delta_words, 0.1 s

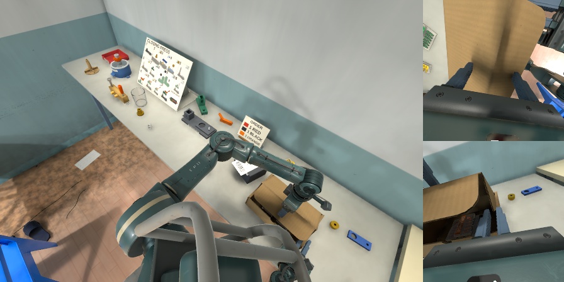R 393 808 170, 71 23 67, 68 2 -73, 13. L 330 739 279, 0 100 0, -74 0 -68, 84. Base. Camera 931, 3 78 63, 100 -4 0

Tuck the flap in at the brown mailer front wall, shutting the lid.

R right 4 up 5 near 20 tipaway 0 L down 1 tipaway 0 close 1
